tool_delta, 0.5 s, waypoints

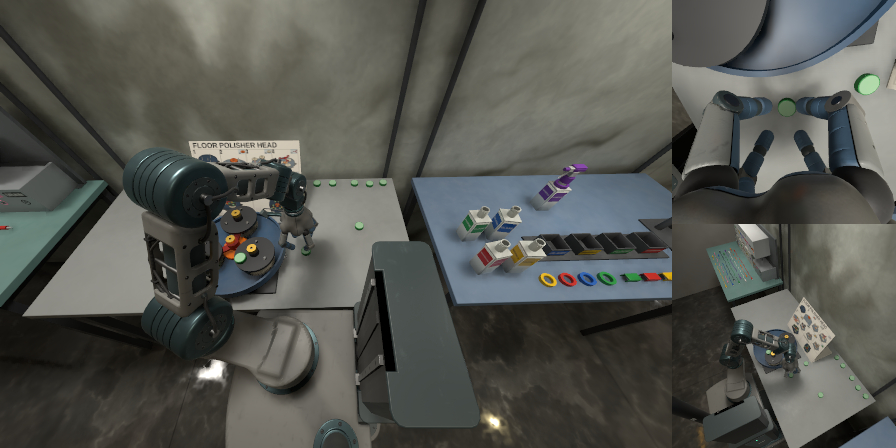R -125 659 443, -1 100 -1, 76 1 65, 49, tips 0 -34 157, 35 0 157, 0 34 157, -34 0 158. Base. Head -90 52. Camera 743, 0 79 62, 100 0 0

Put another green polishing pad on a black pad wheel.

R496512559499500488501t500500500i500500500m500500500r500500500 B500500500 E501500
